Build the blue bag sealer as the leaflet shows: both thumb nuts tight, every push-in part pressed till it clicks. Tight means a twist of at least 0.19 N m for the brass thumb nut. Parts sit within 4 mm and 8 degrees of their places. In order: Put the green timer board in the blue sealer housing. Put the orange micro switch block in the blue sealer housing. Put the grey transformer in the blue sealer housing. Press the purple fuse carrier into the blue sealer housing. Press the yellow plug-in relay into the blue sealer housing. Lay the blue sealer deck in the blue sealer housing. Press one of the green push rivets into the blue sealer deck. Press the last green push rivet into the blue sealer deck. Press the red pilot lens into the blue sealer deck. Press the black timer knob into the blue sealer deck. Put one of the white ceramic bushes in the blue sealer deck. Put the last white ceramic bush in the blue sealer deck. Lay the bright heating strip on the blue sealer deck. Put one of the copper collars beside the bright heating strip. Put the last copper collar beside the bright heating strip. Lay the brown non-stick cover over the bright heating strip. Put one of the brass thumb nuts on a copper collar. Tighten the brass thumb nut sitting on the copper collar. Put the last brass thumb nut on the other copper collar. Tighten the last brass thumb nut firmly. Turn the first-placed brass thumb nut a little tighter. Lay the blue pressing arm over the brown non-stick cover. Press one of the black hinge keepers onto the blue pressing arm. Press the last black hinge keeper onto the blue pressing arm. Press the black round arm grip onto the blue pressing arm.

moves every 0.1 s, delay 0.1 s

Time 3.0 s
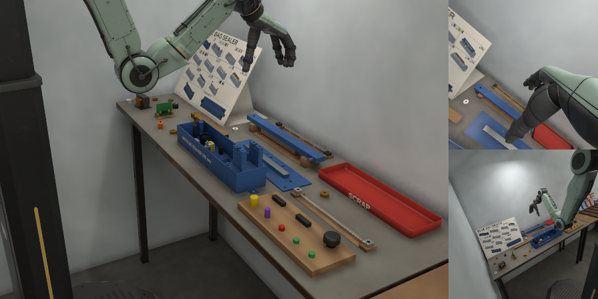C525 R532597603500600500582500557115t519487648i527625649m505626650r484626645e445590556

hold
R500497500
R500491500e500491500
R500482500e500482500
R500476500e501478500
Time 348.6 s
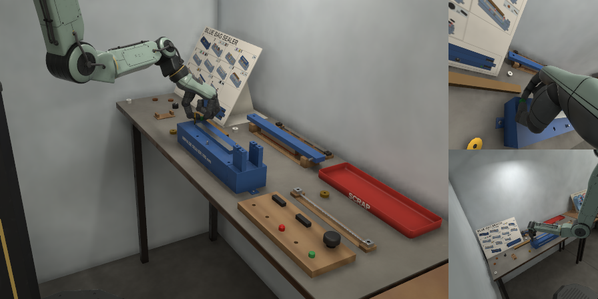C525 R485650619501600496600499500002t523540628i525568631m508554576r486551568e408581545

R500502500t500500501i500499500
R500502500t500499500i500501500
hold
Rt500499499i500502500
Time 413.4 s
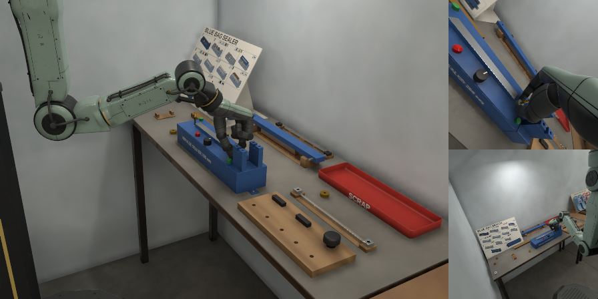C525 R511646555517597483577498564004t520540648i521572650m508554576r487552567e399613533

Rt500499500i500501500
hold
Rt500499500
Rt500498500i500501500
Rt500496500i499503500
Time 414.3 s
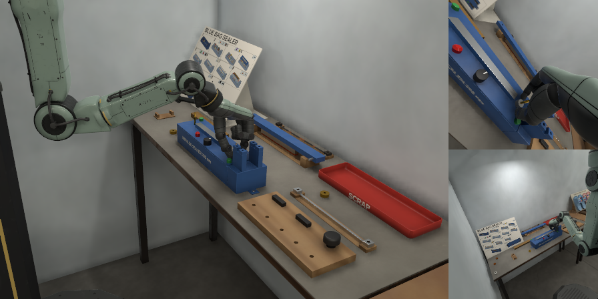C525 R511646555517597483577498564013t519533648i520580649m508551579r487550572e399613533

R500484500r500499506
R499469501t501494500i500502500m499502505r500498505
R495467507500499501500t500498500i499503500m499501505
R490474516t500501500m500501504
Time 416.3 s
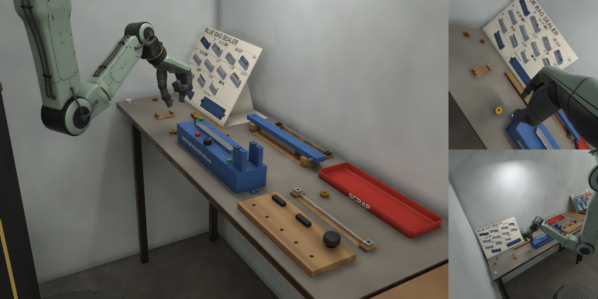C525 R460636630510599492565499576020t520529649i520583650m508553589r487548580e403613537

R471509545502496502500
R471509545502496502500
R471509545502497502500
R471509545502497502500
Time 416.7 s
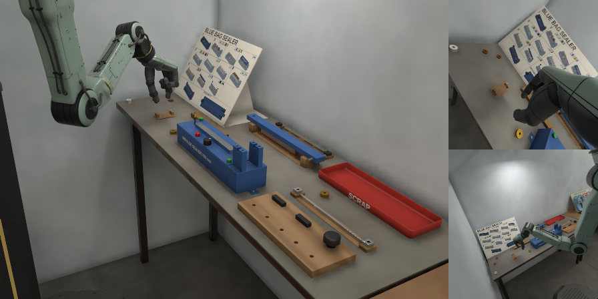C525 R447640651508600494561500579020t520529649i520583650m508553589r487548580e405612548

R471509545502497503500
R471509545502497503500
R472509545502497502500
R472510545502497502500
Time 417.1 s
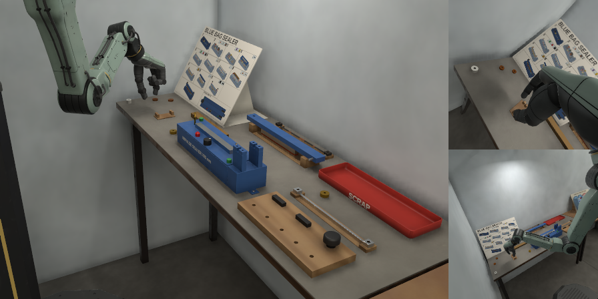C525 R434644671505600496557501582020t520529649i520583650m508553589r487548580e405609561

R471509545502497502500
R472509545502496502500
R472509545503496502500
R473509543503497502500
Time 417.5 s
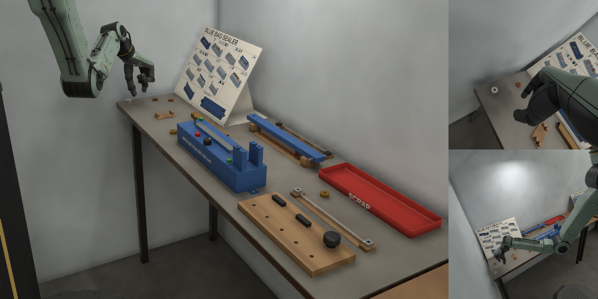C525 R420649691502600498553501585020t520529649i520583650m508553589r487548580e403603577

R479511535502498502500
R485513524
R493508512501499501500
hold
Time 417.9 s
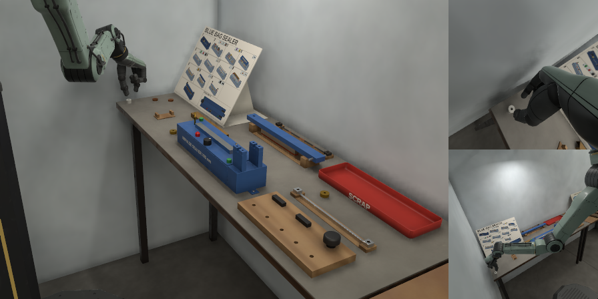C525 R411654704501600499551501586020t520529649i520583650m508553589r487548580e400596590

R502500500
hold
hold
hold
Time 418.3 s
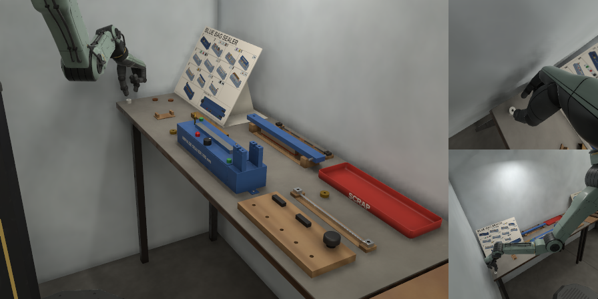C525 R411654704500600499550500586020t520529649i520583650m508553589r487548580e400596590

R503495492
R505492485
R505498487
R503506492
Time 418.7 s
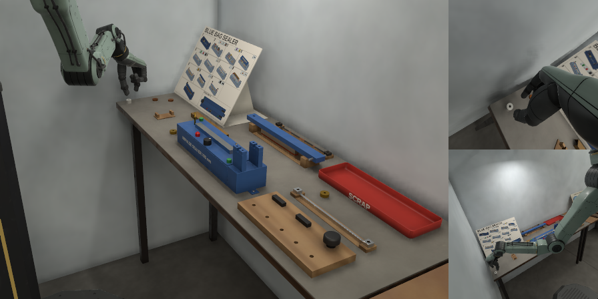C525 R412652700500600500550500586020t520529649i520583650m508553589r487548580e401598587

R502506497500500500500
R501503500
hold
hold
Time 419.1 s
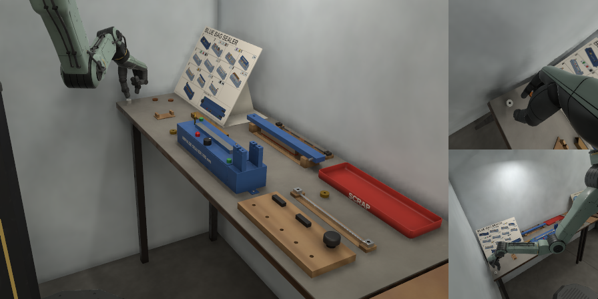C525 R413654699500600500550500586020t520529649i520583650m508553589r487548580e401599585

hold
hold
R494508504
R488515508
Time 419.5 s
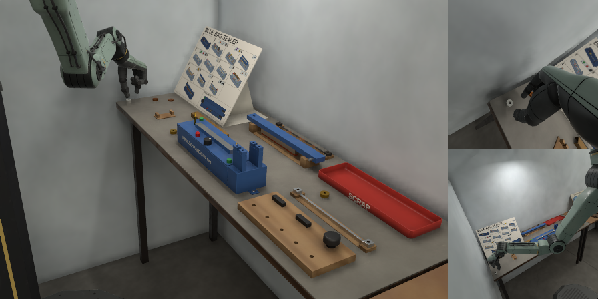C525 R413654700500600500550500586020t520529649i520583650m508553589r487548580e401599585

R490516507
R494513503t499502500i500498500
R498510500t500506500i501495500
R500506500t500509500i501491500
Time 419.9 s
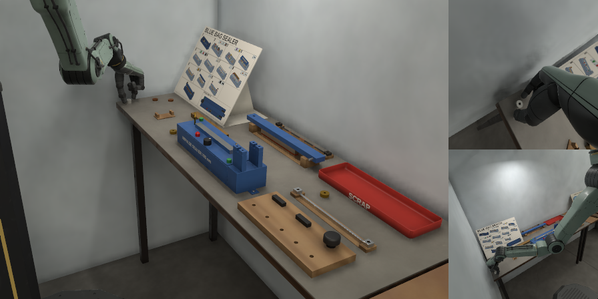C525 R409661702500600499550500586019t520530649i520583650m508553589r487548580e399597588

Rt500511500i501489500
Rt500502499i500498499
Rt500507498i501493498m500500498r500500498
Rt501511496i502488496m500500496r500500496
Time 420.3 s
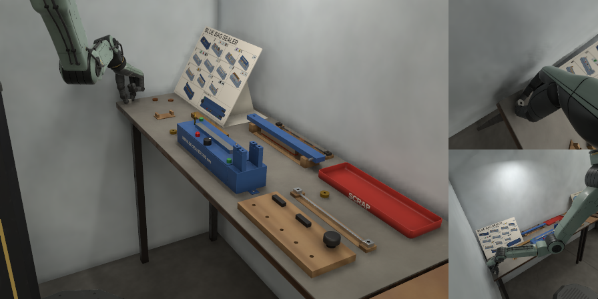C525 R409662702500600500550500586007t520538649i521575650m508553589r487548580e399597588

Rt501515496i502485496
Rm500500496r500500496
Rm500500496r500500497
Rr500500497
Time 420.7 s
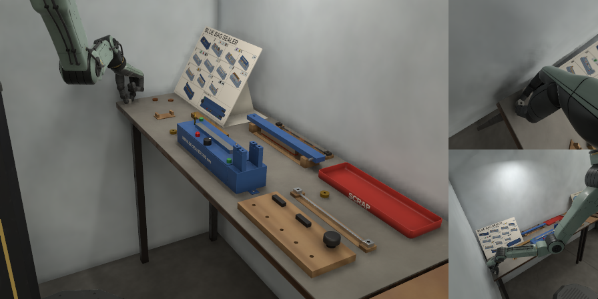C525 R409662702500600500550500586004t520540648i521572650m508553585r487548575e399597588

Rm500500496r500500497
Rm500500496r500501497
R500499500
R500491500m500500497r500501497
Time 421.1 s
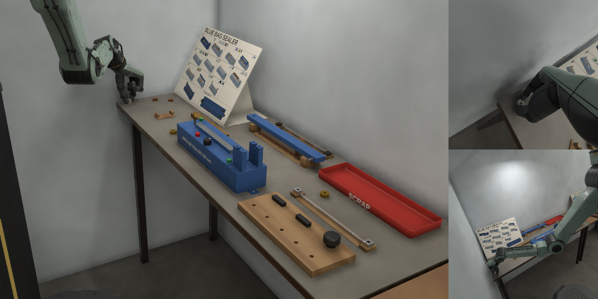C525 R409662702500600500550500586004t520540648i521572650m508553580r487549571e399597588

R501481499m500500497r500501497
R504474495
R508472489500501500500
R517477477500503500500m500501499r499502499
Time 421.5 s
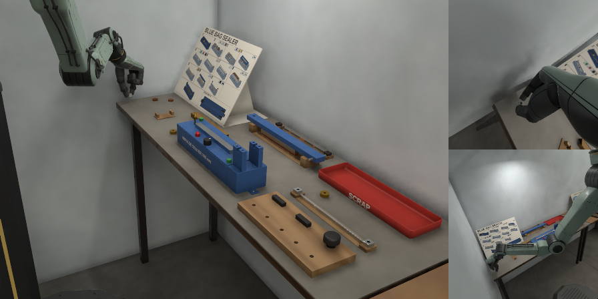C525 R410653700500600500551500586004t520540648i521572650m508553577r487550568e400598586

R527486465500505500500
R532491458500506500500
R533491457500506500500
R533491458499506500500
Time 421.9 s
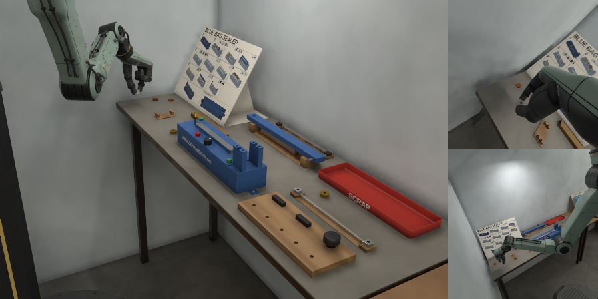C525 R422646685500600501557499582004t520540648i521572650m508554576r486552567e403605574

R533491458499506500500
R532491458499506500500
R532491457499506499500
R533490457499506499500
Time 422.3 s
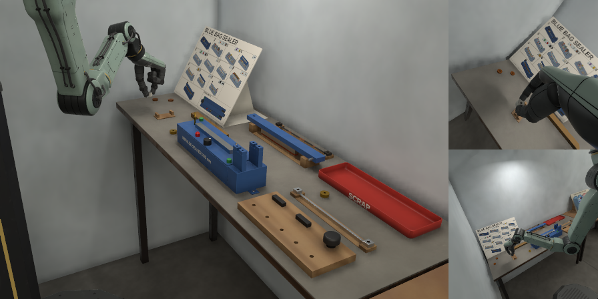C525 R436642666500600502564499577004t519540648i521572650m508554576r486552567e405610560

R533490458499506500500
R532491458499506500500
R532491458499506499500
R533491458499506499500
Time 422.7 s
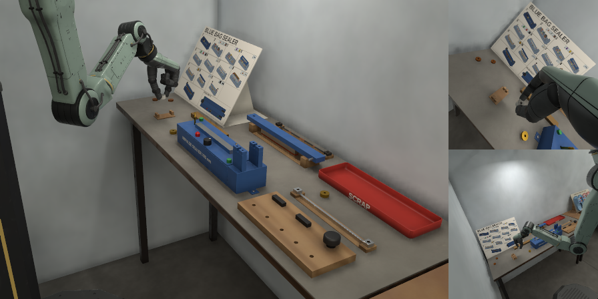C525 R451638648500600502571499571004t519540648i521572650m508554576r486552567e406612548

R533491458499507499500
R533491457499507499500
R533491458500506500500
R532492458500506500500
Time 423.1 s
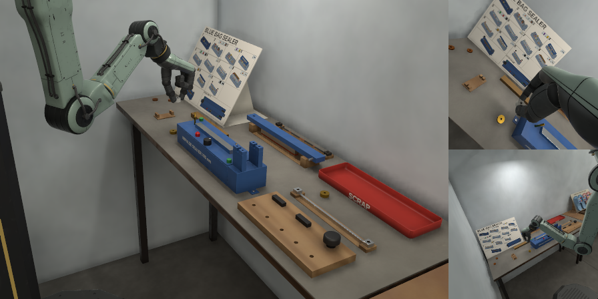C525 R465633629501600502577498564004t519540648i521572650m508554576r486552567e404613540

R531494459499506499500
R525501468499505499500
R517507478499503499500
R508507489
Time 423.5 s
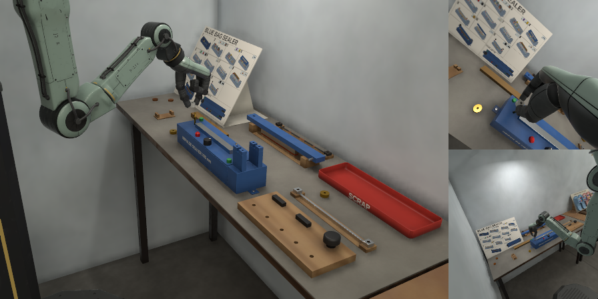C525 R478632613501600502582498558004t519540648i521572650m508554576r486552567e403613535

R503502497
hold
R500500500500501500500
hold
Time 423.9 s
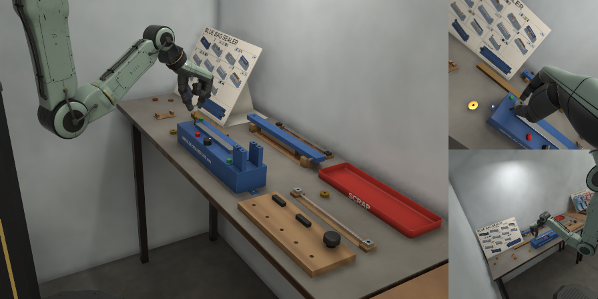C525 R479633612502600501582498557004t519540648i521572650m508554576r486552567e402613534

hold
hold
R500503500499500500500
R500505500
R499505500t502513496
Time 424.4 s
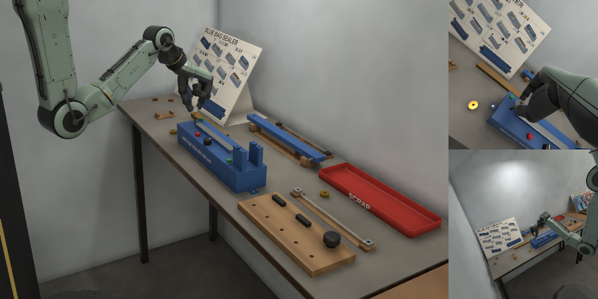C525 R479634612502600500582498557004t519540648i521572650m508554576r486552567e402613534

R499505500
R500504500
R500504500
hold
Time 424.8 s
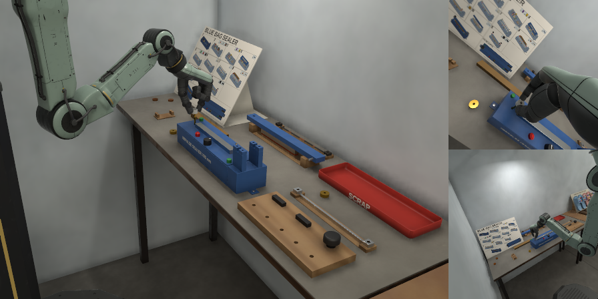C525 R479636612502600500582498557004t520540648i521572650m508554576r486552567e401613534

hold
hold
hold
hold
R500504500
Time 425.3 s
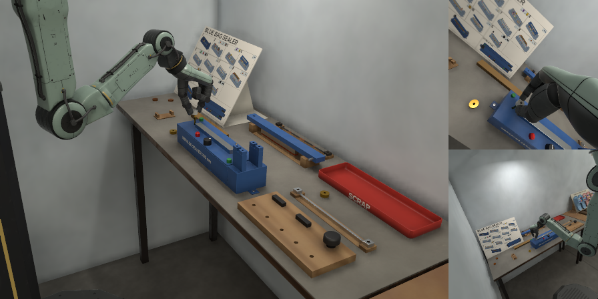C525 R479637612502600500582498557004t520540648i521572650m508554576r486552567e401613533

R500509500
R500511500
R500510500
R500510500
